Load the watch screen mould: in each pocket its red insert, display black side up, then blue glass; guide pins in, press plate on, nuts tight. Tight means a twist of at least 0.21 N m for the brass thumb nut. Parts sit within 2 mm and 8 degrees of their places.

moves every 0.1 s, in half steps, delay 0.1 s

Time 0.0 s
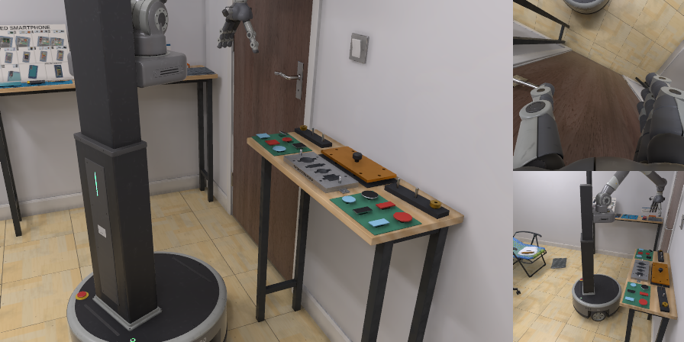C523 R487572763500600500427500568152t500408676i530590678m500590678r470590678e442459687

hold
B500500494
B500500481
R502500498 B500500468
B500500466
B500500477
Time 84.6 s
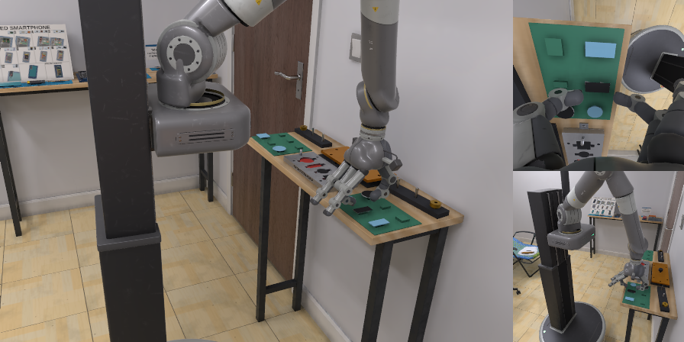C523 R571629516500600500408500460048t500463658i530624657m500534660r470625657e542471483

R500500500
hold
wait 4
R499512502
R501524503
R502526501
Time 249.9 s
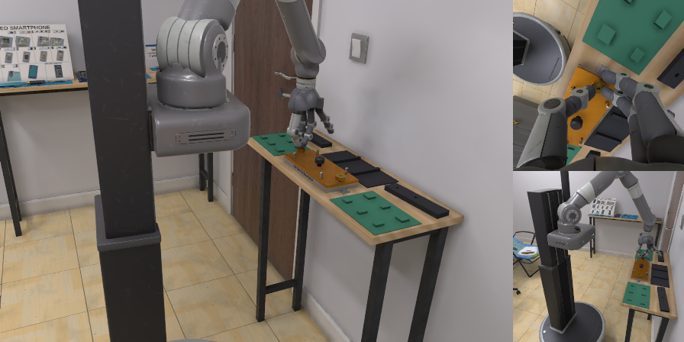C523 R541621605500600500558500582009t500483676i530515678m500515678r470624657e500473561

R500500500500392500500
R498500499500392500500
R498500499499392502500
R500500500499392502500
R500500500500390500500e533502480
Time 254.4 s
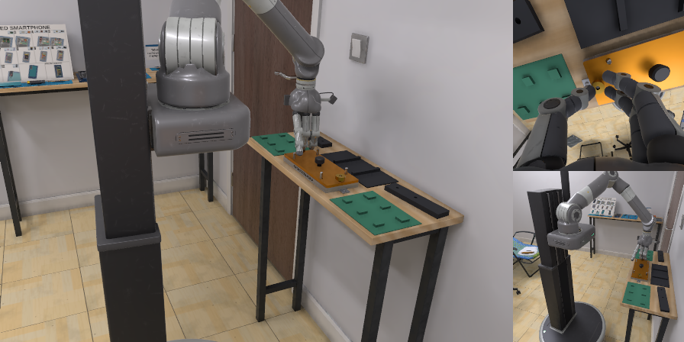C523 R541621605500600500518500402013t500483676i530515678m500519680r470624657e473486576

R500500500500390500500
R502498501500390500500
R502498501500390500500
R500500500500392500500
R498500499500392500500
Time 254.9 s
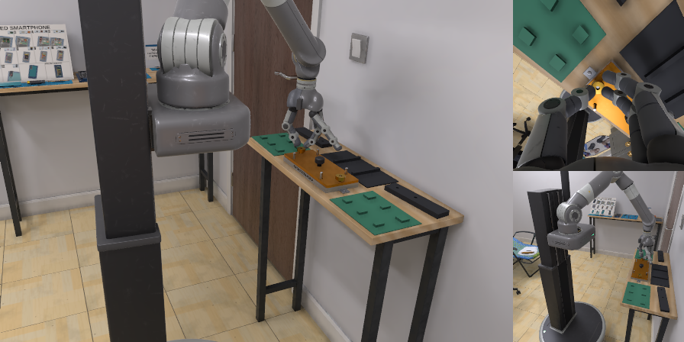C523 R541621605500600500595500469009t500483676i530515678m500515678r470624657e485478570

R500500500500390500500
R500500500499390502500
R499498502499392502500
R500500500500392500500
R500500500500392500500
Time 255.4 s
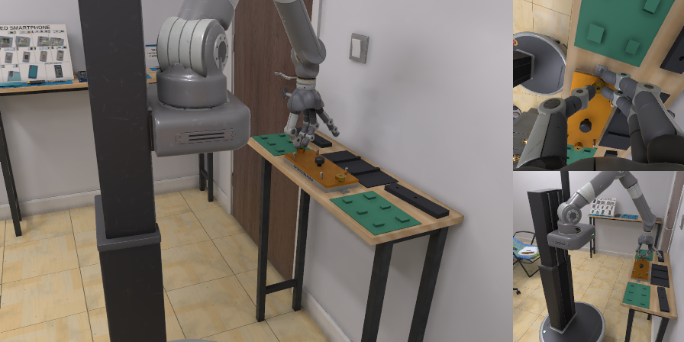C523 R541621605500600500573500568009t500483676i530515678m500515678r470624657e498474563

R500500500500390500500
R500500500500390500500e535496479
R498500499499392502500
R498500499499392502500
R499500497500392500500
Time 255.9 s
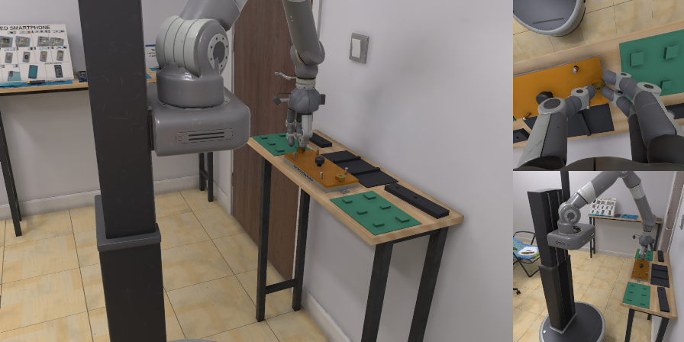C523 R541621606500600500476500597009t500483676i530515678m500515678r470624657e509473556

R499500497502390501500
R498500499502390501500e534504478
R501500498500392500500
R500502500500400500500
R500508500500438500500
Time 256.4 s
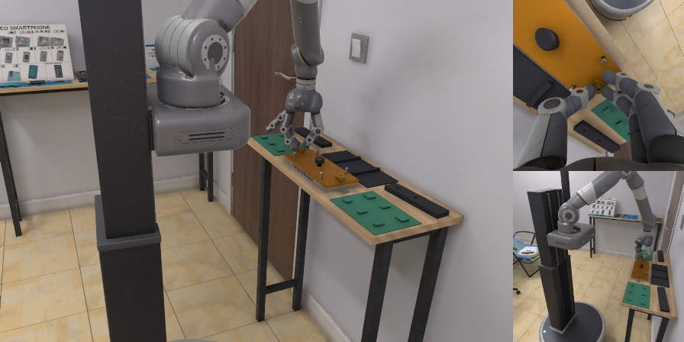C523 R540621605500600500404500527009t500483676i530515678m500515678r470624657e518473549

R500514500500488500500
R500512500500546500500
R502508501500590500500
R502508501500610500500
R502508501500614500500
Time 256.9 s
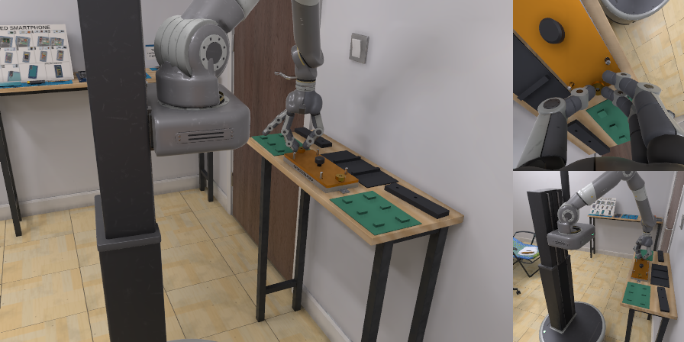C523 R540622605500600500406500533009t500483676i530515678m500515678r470624657e519474550

R502508501498614499500
R503506499498612499500t500500501e457502531
R503508499500612500500m500501501
R501508498500614500500
R502508497500614500500
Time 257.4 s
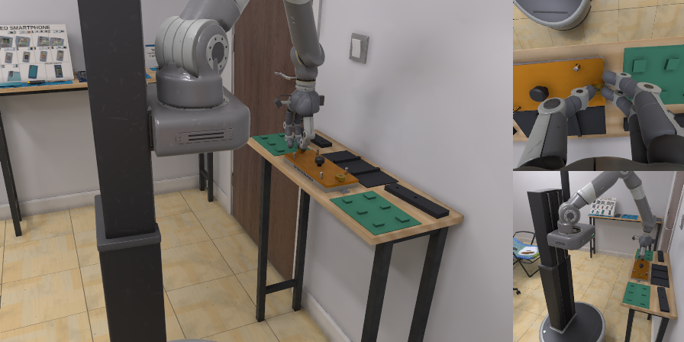C523 R540622606500600500482500598009t500483676i530515678m500514677r470624657e509474557

R501508498498614499500m500501501
R501508498498614499500e453512533
R502508497500612500500e454514531
R502508497500612500500m500501502
R500508496500614500500
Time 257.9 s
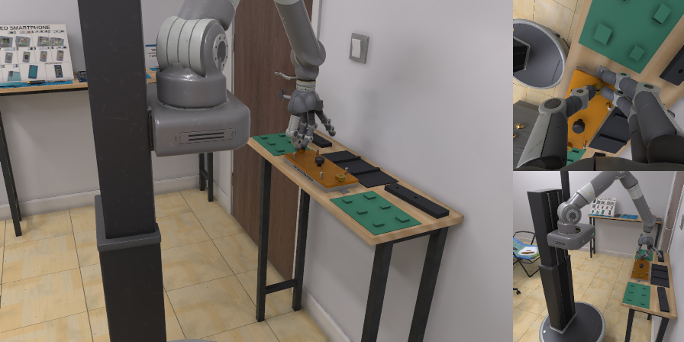C523 R541622606500600500578500563009t500483676i530515678m500515678r470624657e497475564

R499508497500612500500
R499508497497612501500
R499508497497614501500t500500499
R498508496500614500500
R498508496500612500500m500502501
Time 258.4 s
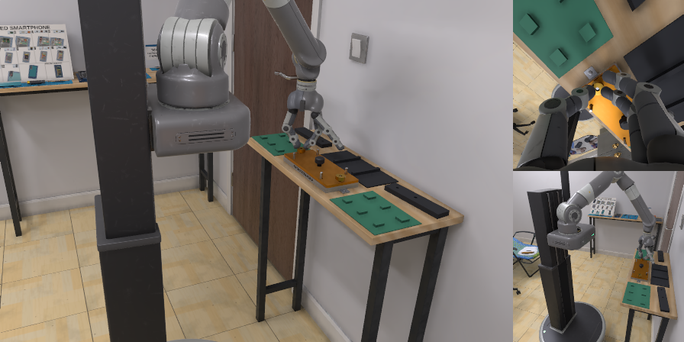C523 R541622605500600500593500462008t500482676i530515678m500514678r470624657e485479571

R497508498500612500500e448536530
R497508501500614500500m500503501
R497508501500614500500
R497508501500612500500m500503502
R497506501500604500500m500504502
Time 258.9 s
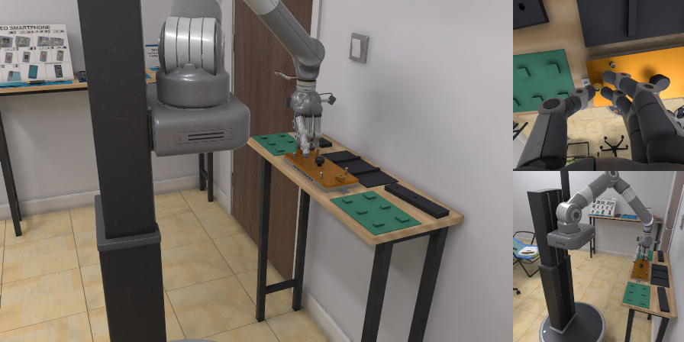C523 R541623605500600500512500401008t500483675i530515678m500514678r470624657e473488578

R499500502500566500500t500500501
R499494502500524500500
R500492500
Rm500500499
Rm500498499
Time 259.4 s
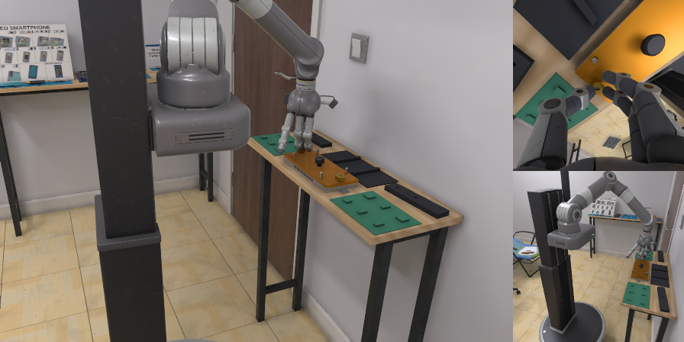C523 R541622605500600500463499407012t500483676i530515678m500517679r470624657e467492580

hold
R502500501500492500500
R500500500500454500500
R500498500500412500500
R500498500502394501500e537464480
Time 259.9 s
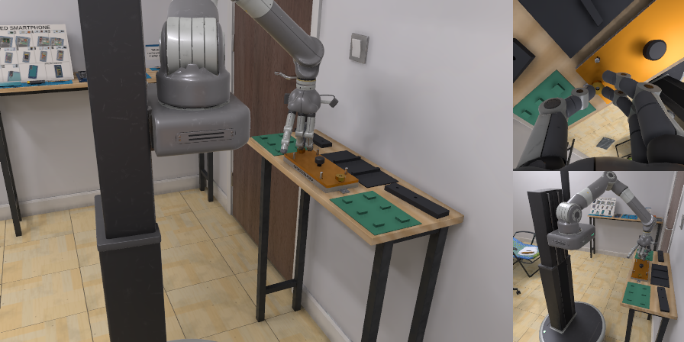C523 R541622605500600499477499403010t500483676i530515678m500516678r470624657e468490579

R503500499502390501500
R502500501500390500500
R502498501500390500500
R500498500500390500500
R500500500500390500500
